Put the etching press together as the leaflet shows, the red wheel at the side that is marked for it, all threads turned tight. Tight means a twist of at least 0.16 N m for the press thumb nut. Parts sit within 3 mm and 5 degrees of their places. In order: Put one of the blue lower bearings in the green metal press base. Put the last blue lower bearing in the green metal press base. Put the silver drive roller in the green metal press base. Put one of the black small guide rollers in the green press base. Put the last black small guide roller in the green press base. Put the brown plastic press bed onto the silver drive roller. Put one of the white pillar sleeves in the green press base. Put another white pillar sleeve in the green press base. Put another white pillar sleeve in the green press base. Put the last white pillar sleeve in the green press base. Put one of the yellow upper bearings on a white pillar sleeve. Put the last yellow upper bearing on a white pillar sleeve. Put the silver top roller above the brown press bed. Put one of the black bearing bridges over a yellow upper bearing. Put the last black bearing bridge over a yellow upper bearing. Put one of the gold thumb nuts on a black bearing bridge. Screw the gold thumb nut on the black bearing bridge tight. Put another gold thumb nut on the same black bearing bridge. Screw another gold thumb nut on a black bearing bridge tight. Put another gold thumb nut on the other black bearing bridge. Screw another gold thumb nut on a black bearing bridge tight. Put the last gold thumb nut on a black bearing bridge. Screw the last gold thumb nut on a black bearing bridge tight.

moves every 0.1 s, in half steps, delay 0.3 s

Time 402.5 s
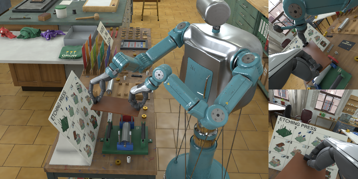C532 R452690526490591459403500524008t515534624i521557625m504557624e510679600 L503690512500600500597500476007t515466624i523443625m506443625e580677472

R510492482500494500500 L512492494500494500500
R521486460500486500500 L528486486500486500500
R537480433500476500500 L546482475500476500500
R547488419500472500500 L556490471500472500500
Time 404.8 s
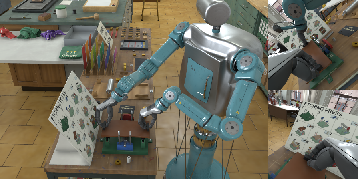C532 R461718509499591458400500503008t515534624i521557625m504557624e518686594 L514717506500600500600500497008t515466624i524444626m506443625e598691469

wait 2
R500500500t501510497i500494498m500497499 L502500500t501490497i499505498m500505498
R500502500t500499500i500499500m500499500 L502502500t500499500i500501500m500501500
Ri500501500m500501500 Lt500501500i500499500m500499500
Rt500499500i500502500m500502500 L500500500t500501500i500498500m500498500
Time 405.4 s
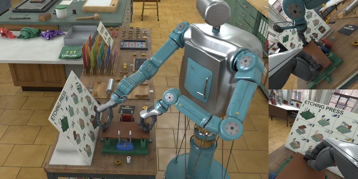C532 R461719509499591458400500503008t515534623i521557625m504558624e519687594 L514719507500600500600500497008t515466624i524444626m506443625e599692470

Rt500499500i500503500m500503500 Lt500501500i500498500m500498500
Rt500498500i500503500m500503500 Lt500502500i500497500m500497500
Rt500494500i500508500m500507500 Lt500508500i500490500m500492500
Lt500507500m500492500
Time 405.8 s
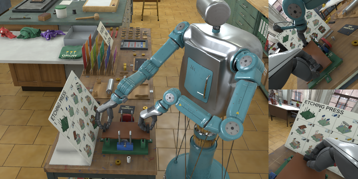C532 R461720509499591458400500503012t515532624i521558625m504559624e519687594 L515719507500600500600500497012t515468625i524442626m506442625e599692470

Rm500505500 Lt501503500
Rm500503501 Li499498500
Ri500501500
Li500501499
